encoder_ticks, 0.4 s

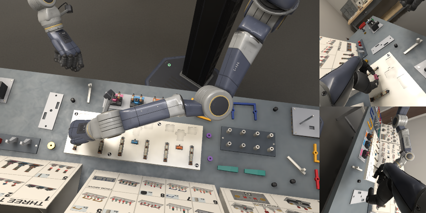R joints 76 69 -86 94 107 -60 -101, 505 -256 117, 58 9 -81, -11 99 3, 19, tips 16 23 107, 17 71 108, 6 44 74, -10 40 66, -21 39 60. L joints 1 68 -60 44 70 -60 -29, 636 -58 64, 0 1 -100, -50 87 0, 8, tips 15 -30 124, 15 -63 125, 7 -45 63, -10 -41 56, -21 -41 51. Torso joints 595. Base. Camera 705 274 1006, -30 -19 -93, -60 80 2
2915,2838,1069,3121,3270,1370,899,19,16,23,107,17,71,108,6,44,74,-10,40,66,-21,39,60,2063,2824,1370,2545,2845,1367,1718,8,15,-30,124,15,-63,125,7,-45,63,-10,-41,56,-21,-41,51,595,0,0,2048

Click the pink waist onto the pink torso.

2915,2838,1069,3121,3270,1370,899,19,16,24,107,17,71,108,6,44,73,-10,41,65,-21,39,60,2064,2826,1370,2546,2845,1364,1719,0,17,-46,119,18,-48,120,7,-45,63,-10,-43,56,-21,-42,51,595,0,0,2048
